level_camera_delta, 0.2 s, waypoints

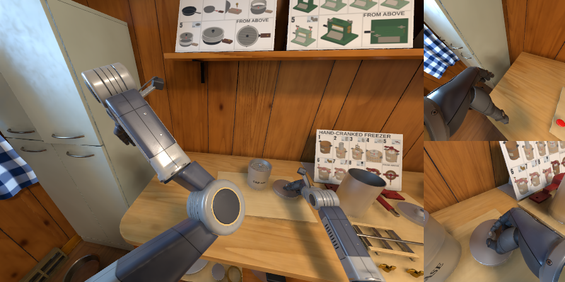R 388 539 533, -40 71 59, 83 0 56, 9, tips 17 28 124, 17 60 126, 6 44 68, -9 40 60, -21 39 54. L -211 225 414, 25 95 21, 75 -4 -66, 96, tips 15 12 123, 21 -106 124, 4 -106 125, -13 -107 122, -28 -104 102. Base. Camera 1363, 0 46 89, 100 0 0

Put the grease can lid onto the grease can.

R500494501500500500491t501521493i502479491m500500497r500501497l500501498 L500500500 B500500500
